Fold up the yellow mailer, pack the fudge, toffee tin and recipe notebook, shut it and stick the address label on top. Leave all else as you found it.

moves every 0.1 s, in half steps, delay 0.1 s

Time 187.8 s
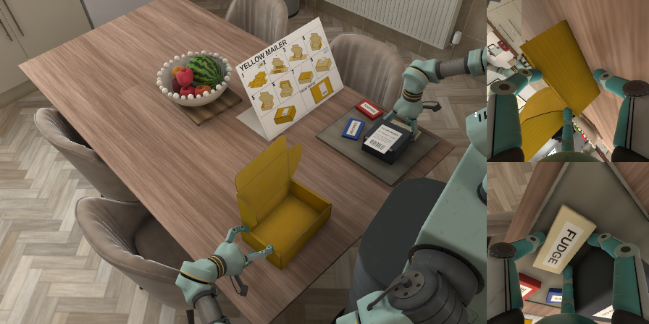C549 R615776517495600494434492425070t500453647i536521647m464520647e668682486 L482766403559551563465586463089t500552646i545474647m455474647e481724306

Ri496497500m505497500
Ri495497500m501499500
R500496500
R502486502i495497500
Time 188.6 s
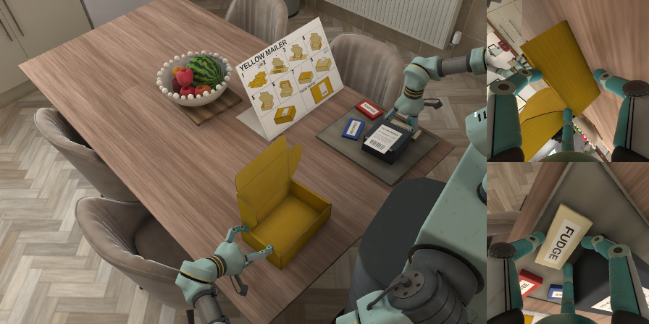C549 R616772517495600494434492425062t500452647i528516647m468518647e669681485 L483767403559551562465586463089t500552646i545474646m455474646e481724306

R500478500t500513498i486492495m516491495
Rt500504500i498499501m502499501 Li493525497
Rt500503501i501500503m499500503
Rt500502501i502501503m499501503
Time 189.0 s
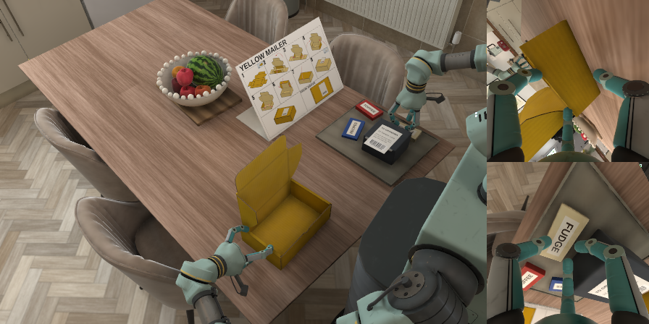C549 R616767518495600494434492425036t500464645i518510643m481511644e671680484 L483767403559551563465586463089t500552646i545474646m455474646e481724306

Ri498499501m502499501
Rt500504500i496498500m504498500
Rt500504500i496498500m504497500 Li493525498
Rt500504500i496498500m504497500
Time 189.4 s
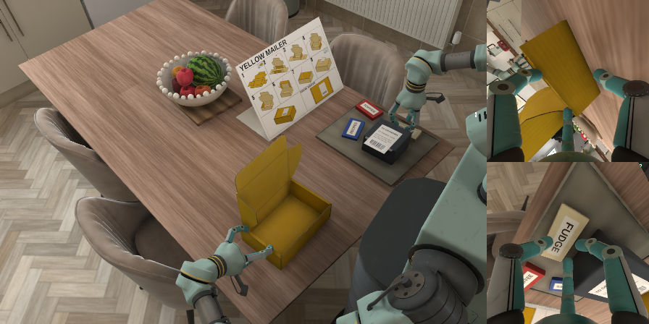C549 R616767518495600494434492425036t500466646i519511646m480511647e671680484 L483767403559551563465586463089t500552646i545474646m455474646e482724306

Rt500504500i496498500m504497500
Rt500504500i496498500m505498500 Li492525498
Rt500504500i496497500m505498500
Rt500504500i496497500m505498500
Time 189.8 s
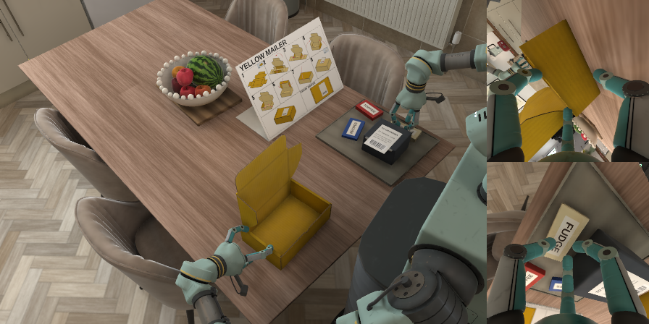C549 R616767518495600494434492425026t500471646i514509647m485508647e671680484 L482767403559551563465586463089t500552646i545474646m455474646e481724306

Rt500504500i496497500m505497500
Rt500504500i496498500m505497500 Lm501518500
Rt500504500i495498500m505497500
Rt500504500i495498500m505497500
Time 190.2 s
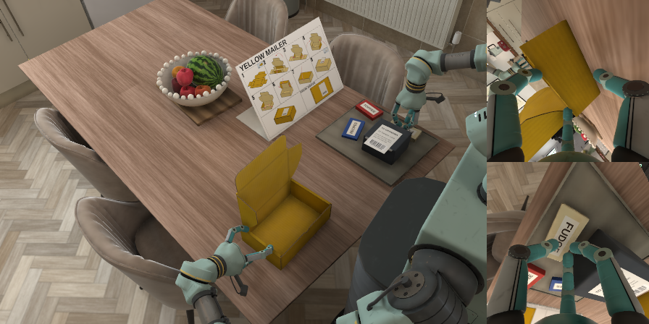C549 R616767518495600494434492425015t500476646i510506647m491506647e671680484 L482767403559551563465586463089t500552646i545474647m455474646e481724306

Rt500504501i495497500m505497500
Rt500504500
Rt500505500
Rt500506500 Li492525497
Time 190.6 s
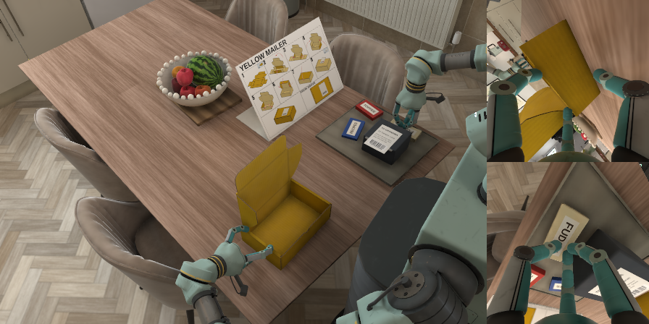C549 R616767518495600494434492425007t500481647i507503648m494503648e671680484 L482766403559551563465586463089t500552646i545474647m455474647e481724306

Rt500505500
Rt500501500i506505499m493505499
Rt500490500i514509499m485510499
Rt500482500i521513499m482511499 Lm500518499
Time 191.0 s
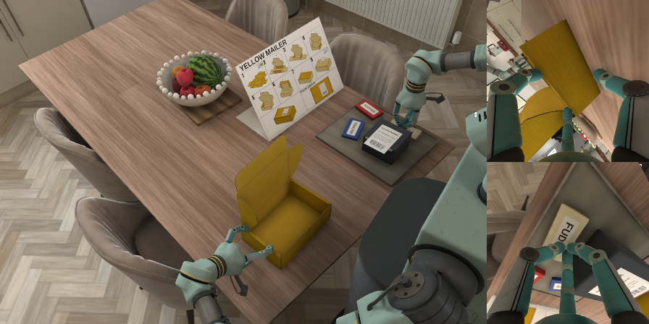C549 R616767518495600494434492425003t500486647i507503648m493503648e671680484 L482766403559551563465586463089t500552646i545474647m455474647e481724306

Rt500479500i524514500m475514500
Rt500475500i525515500m474515500
Rt500477500i521513500m477513500
R498500498
